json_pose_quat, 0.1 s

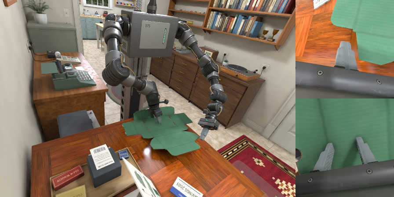R 389 -45 18, 2 35 -94, 100 -5 1, 49. L 679 76 68, 38 -70 -60, -85 0 -53, 0. Base. Camera 1027 -567 668, -72 47 -52, 48 87 13
{"right": {"position": [0.389, -0.045, 0.018], "rotation": [0.119, -0.712, -0.680, -0.130], "gripper": 0.049}, "left": {"position": [0.679, 0.076, 0.068], "rotation": [0.075, 0.557, -0.701, 0.439], "gripper": 0.000}, "base": [0.000, 0.000, 0.000]}

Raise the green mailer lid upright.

{"right": {"position": [0.374, -0.046, 0.011], "rotation": [0.123, -0.698, -0.695, -0.123], "gripper": 0.050}}
